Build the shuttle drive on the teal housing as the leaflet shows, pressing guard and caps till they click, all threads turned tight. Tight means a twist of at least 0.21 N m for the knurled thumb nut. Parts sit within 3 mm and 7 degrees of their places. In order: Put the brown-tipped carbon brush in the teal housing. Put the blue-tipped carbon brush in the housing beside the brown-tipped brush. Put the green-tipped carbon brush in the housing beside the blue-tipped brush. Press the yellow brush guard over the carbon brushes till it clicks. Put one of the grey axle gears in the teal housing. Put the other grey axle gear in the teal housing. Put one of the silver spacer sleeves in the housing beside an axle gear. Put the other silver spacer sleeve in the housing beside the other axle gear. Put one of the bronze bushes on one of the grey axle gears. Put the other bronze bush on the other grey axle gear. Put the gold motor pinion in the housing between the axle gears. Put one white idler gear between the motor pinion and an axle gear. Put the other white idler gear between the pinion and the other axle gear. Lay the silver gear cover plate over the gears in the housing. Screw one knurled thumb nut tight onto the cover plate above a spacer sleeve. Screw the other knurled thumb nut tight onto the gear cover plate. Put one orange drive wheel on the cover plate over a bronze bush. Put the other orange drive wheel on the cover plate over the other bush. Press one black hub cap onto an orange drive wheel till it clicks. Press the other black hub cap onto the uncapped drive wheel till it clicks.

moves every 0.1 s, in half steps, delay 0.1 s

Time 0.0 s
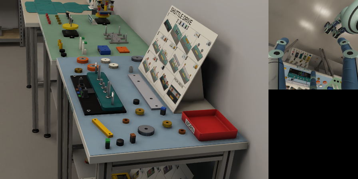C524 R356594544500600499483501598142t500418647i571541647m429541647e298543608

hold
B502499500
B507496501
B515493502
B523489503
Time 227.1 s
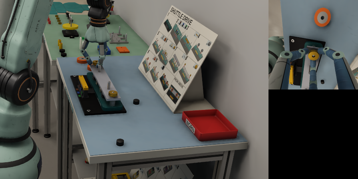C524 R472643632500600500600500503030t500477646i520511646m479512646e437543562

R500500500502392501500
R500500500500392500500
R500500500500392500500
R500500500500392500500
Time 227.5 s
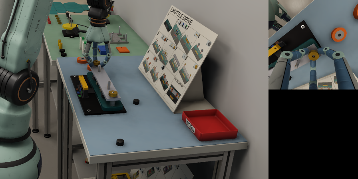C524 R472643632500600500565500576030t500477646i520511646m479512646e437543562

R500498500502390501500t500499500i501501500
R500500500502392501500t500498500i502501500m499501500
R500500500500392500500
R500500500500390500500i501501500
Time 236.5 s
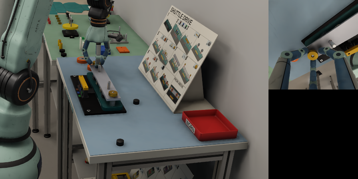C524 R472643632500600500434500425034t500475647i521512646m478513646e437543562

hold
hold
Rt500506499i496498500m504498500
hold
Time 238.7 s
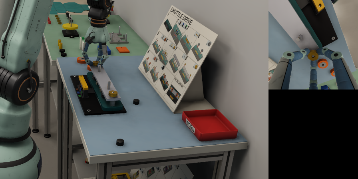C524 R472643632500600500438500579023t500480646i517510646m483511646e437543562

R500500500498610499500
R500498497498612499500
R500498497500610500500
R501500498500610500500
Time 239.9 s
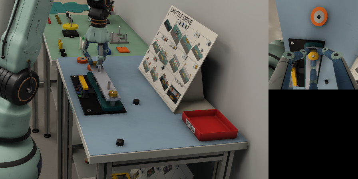C524 R472643632500600500593500463023t500480646i517510646m484510646e437543562

R498500499500610500500
R498498499500612500500
R498498499498610499500
R498500499498608499500
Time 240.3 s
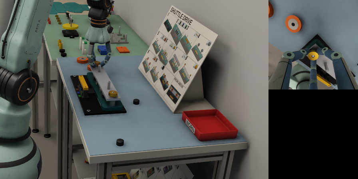C524 R472643632500600500535500406023t500480646i517509646m483510646e437543562

R498500499500600500500
R498498499500564500500i480490488m516486489
R498498499499524502500
hold
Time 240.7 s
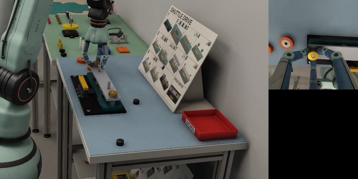C524 R472643632500600500478500402023t500480646i517509646m483510646e437543562

hold
R498498499500494500500t500508496i490495495m508493495
R498500499500480500500t500501500i500500501m501500500
R498498499500444500500t500498500i502501500m498501500
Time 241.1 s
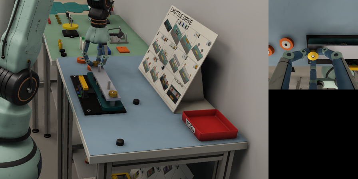C524 R472643632500600500479500402024t500479647i517510646m483510646e437543562

R500498500500410500500t500497500i504502500m497502500
R500500500502394501500
R500500500502390501500
R500500500502390501500t500499500m499501500
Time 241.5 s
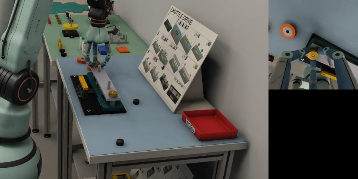C524 R472643632500600500535500406030t500476647i520511646m480511646e437543562

R500500500502392501500i501501500
R500500500502392501500m499501501
R500500500500392500500
R500500500500390500500
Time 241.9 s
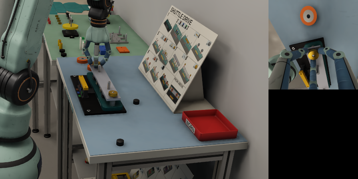C524 R472643632500600500596500473033t500475647i521512646m479512647e437543562

R500500500502392501500
R500500500502390501500
R500500500502392501500
R500500500502392501500
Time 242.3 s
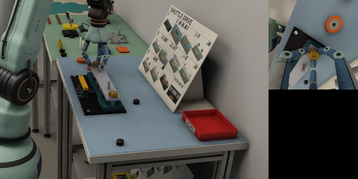C524 R472643632500600500585500553034t500475647i521513646m478512647e437543562

R500500500500394500500
R500500500500392500500
R500500500502390501500
R500500500502392501500
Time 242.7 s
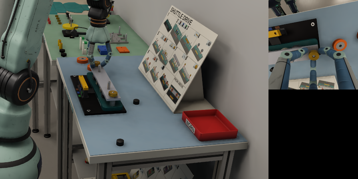C524 R472643632500600500530500595034t500475647i521513646m478512647e437543562

R500500500500392500500
R502500501500392500500
R500500500502392501500
R500500500502390501500
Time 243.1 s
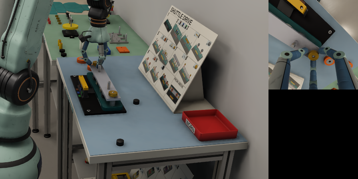C524 R472643632500600500450500587034t500475647i521513646m478513647e437543562

R500500500501394498500
R499500502501392498500
R500500500502392501500
R500500500502392501500
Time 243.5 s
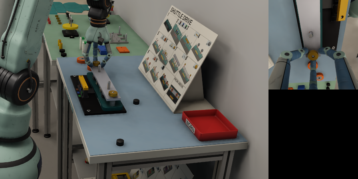C524 R472643632500600500402500522034t500475647i521513646m478513647e437543562

R500500500500390500500
R500498500500390500500
R500500500502398501500
R500500500502438501500
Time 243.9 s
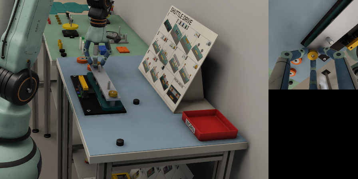C524 R472643632500600500424500435034t500475647i521513646m478513647e437543562

R500500500500480500500
hold
hold
Rt500506500i497498501m505497500
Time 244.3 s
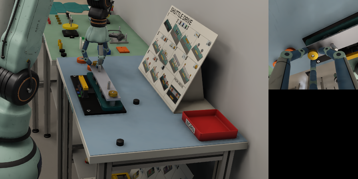C524 R472643632500600500437500422034t500475647i521513646m478513647e437543562

hold
Ri496498500m505497499
Rt500500499i495497499m506497499
Ri495497499m501499499
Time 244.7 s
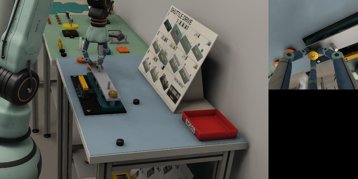C524 R472643632500600500437500423026t500478647i518510647m482510647e437543562

Rt500505498i496498498m504497498
Rt500513496i489494495m512493494
Rt500515494i486492492m516491491
R500500500500524500500m516491492
R498500499500568500500m515491492
R500498497498600499500t500513495
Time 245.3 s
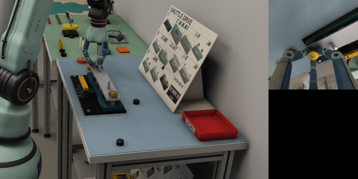C524 R472643632500600500420500440023t500480647i517509646m483510646e437543562

R501498498498610499500t500514494i485492492m515490491
R500500500498608499500t500515493i484491491m518489490
R500498497500610500500t500517492i482489489m519488488
R500498497500610500500i481489489m520487488
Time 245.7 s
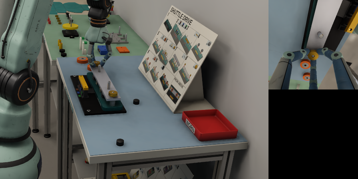C524 R472643632500600500402500518023t500480647i517510646m483510647e437543562

R500500497497610500500t500517492
R500498497497610500500
R500498497498610499500
R500500497500610500500
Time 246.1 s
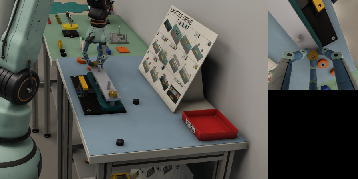C524 R472643632500600500439500579023t500481646i516510646m483510647e437543562

R498498499500610500500
R498498499497608500500
R500500497497610500500
R500498497500610500500
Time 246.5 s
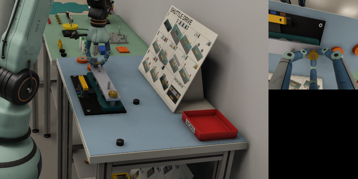C524 R472643632500600500518500598023t500481646i517510646m483510646e437543563

R500498497500608500500
R498500499500610500500
R498498499498610499500
R498498499498610499500
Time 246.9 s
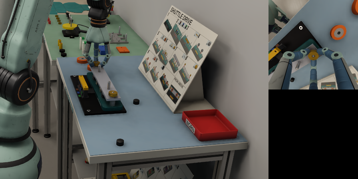C524 R472643632500600500585500553023t500481646i517510646m484511646e437543562

R498500499500610500500i480488488m519485487
R500498497500610500500
R500498497499610502500
R498500499500610500500
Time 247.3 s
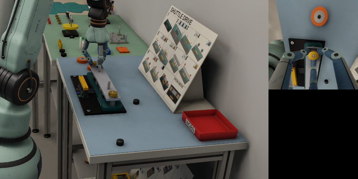C524 R472643632500600500596500474023t500481646i518510646m484510646e437543562

R498500499498610499500
R498498499497608500500i479490488m518485488
R500498500497610500500
R500500497498610499500
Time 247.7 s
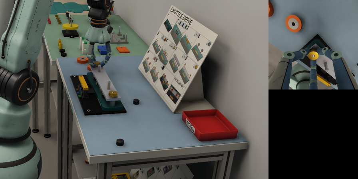C524 R472643632500600500545500411023t500480647i517510646m484510646e437543563

R498498499500612500500
R498498499500584500500
R498498499498540499500
hold
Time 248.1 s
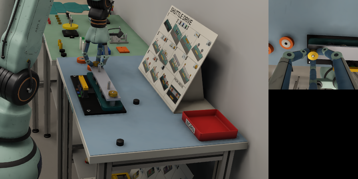C524 R472643632500600500478500402023t500480647i517510646m483509646e437543562

R500498500500500500500
hold
R498498499500496500500t500509496i490494495m510493495
R498498499500490500500t500499500i500499500m501500500
R498498499500466500500t500498500i502501500m498501500
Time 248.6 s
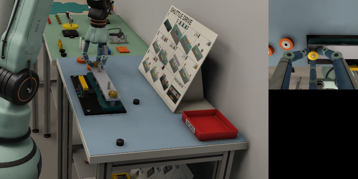C524 R472643632500600500477500403023t500480647i517510646m483509646e437543562

R500500500500428500500t500496500i504502500m497502500
R500500500502400501500
R500500500502392501500m498502500
R500500500500392500500
